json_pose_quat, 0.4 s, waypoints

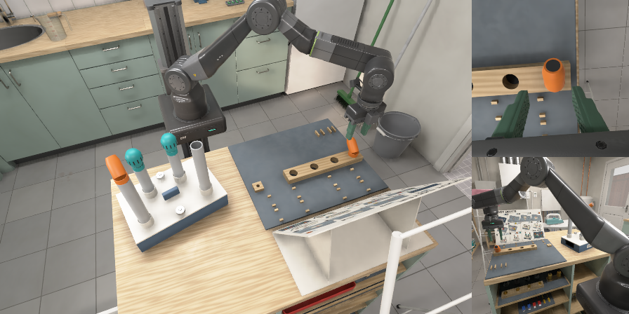R 558 475 126, 0 0 -100, 1 100 0, 48. Base. Camera 1084 -108 800, -64 19 -74, 33 94 -5
{"arm": {"position": [0.558, 0.475, 0.126], "rotation": [0.001, -0.003, -1.000, 0.002], "gripper": 0.048}, "base": [0.000, 0.000, 0.000]}

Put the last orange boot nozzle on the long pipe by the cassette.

{"arm": {"position": [0.558, 0.482, 0.123], "rotation": [0.000, -0.002, -1.000, -0.001]}}
